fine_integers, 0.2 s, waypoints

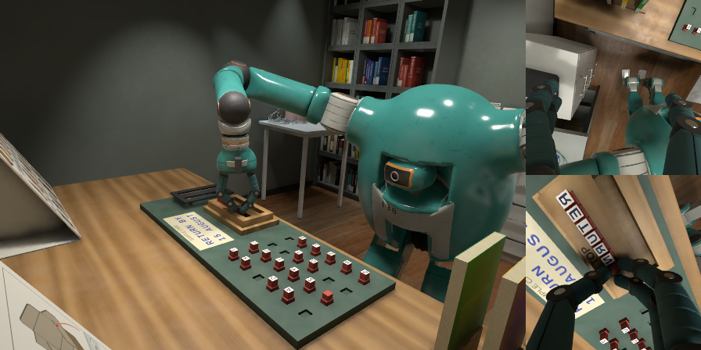R 431 -305 63, -9 1 -100, -75 66 7, 4, tips 0 -10 145, 12 13 147, -12 8 145. L 329 277 321, 0 -1 -100, -1 -100 1, 126, tips 0 75 145, 12 -74 147, -12 -74 147. Base. Camera 1002 219 376, -75 -60 -29, -63 77 4
43088,-30546,6339,12645,-27901,-721,362,0,-1031,14498,1151,1307,14657,-1152,776,14481,32867,27708,32149,31325,-150,3,12610,0,7514,14545,1151,-7405,14655,-1151,-7405,14655,0,0,0

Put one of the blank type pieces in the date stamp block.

43069,-30550,6250,12639,-27883,-727,590,0,-1231,14498,1151,1507,14657,-1152,976,14481,32905,27716,32164,31326,-149,1,12610,0,7515,14544,1151,-7405,14655,-1152,-7405,14655,6,2,0
